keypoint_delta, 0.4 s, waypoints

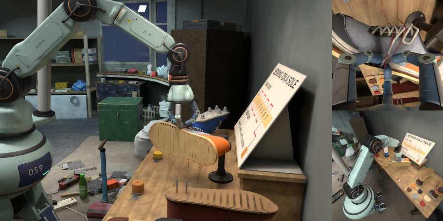R 58 301 1011, 6 100 -6, 70 -9 -71, 21, tips 0 -19 132, 16 9 133, -16 9 132. Base. Camera 505, 0 23 97, 100 0 0

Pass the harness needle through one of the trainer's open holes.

R491484495520500501513498507t500501500i500500500m500500500 B500500500
